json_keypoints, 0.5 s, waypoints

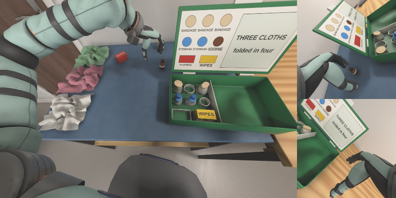R 451 -400 992, 0 0 -100, 98 18 0, 81, tips 13 -10 103, 18 88 105, 3 89 105. L 567 104 959, 3 -2 -100, -74 67 -4, 56, tips 13 -5 105, 18 -74 105, 3 -74 106. Base. Head 14 43. Camera 221 20 1211, 48 18 -86, 24 -97 -7
{"right": {"points": [451.0, -399.8, 1112.3, 401.4, -409.0, 992.4, 500.4, -391.2, 992.3], "thumb": [13.1, -10.2, 103.3], "index": [18.0, 88.0, 104.6], "middle": [3.4, 89.4, 105.5]}, "left": {"points": [563.4, 106.8, 1079.1, 538.8, 129.1, 957.8, 595.0, 78.6, 960.6], "thumb": [12.5, -5.5, 104.6], "index": [18.0, -73.7, 105.4], "middle": [3.4, -73.6, 105.6]}, "base": [0.0, 0.0, 0.000], "head": [0.249, 0.749]}

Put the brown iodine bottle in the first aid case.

{"right": {"points": [450.9, -399.8, 1112.4, 401.3, -409.1, 992.5, 500.3, -391.2, 992.3], "thumb": [13.2, -10.2, 103.9], "index": [18.0, 89.1, 104.9], "middle": [3.4, 88.9, 105.4]}, "left": {"points": [630.7, 84.9, 1040.6, 604.8, 112.3, 920.6, 658.0, 58.3, 920.7], "thumb": [12.6, -5.8, 104.6], "index": [18.0, -73.1, 105.4], "middle": [3.4, -73.8, 105.6]}}
